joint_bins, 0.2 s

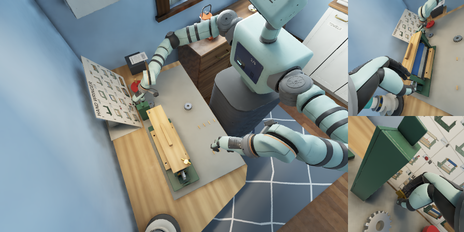R joints 70 43 -57 79 65 -77 75, 656 -164 53, 1 1 -100, 100 -1 1, 10, tips 13 27 104, 18 49 105, 3 51 105. L joints 79 104 -48 113 138 -77 16, 451 312 314, 0 0 -100, -77 64 0, 23, tips 13 -21 105, 17 -57 105, 4 -57 105. Torso joints 215. Base. Camera 642 394 875, -14 -43 -89, -91 42 -6

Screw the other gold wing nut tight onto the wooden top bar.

131 130 130 130 134 122 129 0 128 128 128 128 128 128 128 128 128 128 128 128 128 128 128 128 76 128 128 128 128 128 128 128 128 128 128 128 128 128
